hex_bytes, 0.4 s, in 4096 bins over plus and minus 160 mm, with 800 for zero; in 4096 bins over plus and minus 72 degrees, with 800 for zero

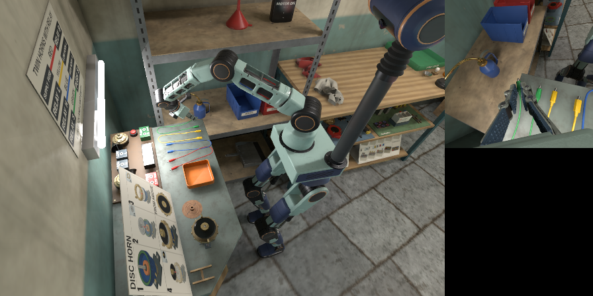R -126 981 1044, 40 81 43, 72 1 -69, 11. Base. Camera 1017, 3 76 65, 100 -4 0

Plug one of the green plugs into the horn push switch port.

88E7FE73F800800800FF4800800800
